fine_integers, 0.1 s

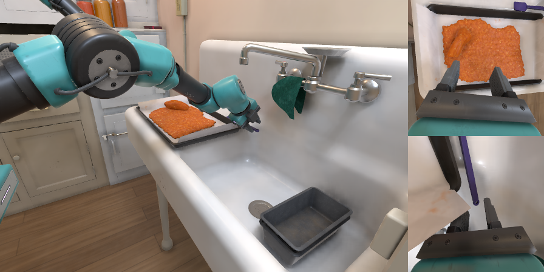R 929 7 909, 66 14 -74, 73 7 67, 32. L 681 347 1018, 59 -10 -80, -11 -99 4, 62. Camera 445 -546 1203, 41 80 -44, 89 -45 1
92901,708,90874,17115,19312,8075,3238,68125,34660,101800,29120,-1404,9655,6185

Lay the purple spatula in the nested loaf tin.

93976,942,89774,17116,19317,8071,2938,68131,34652,101790,29121,-1401,9654,6184
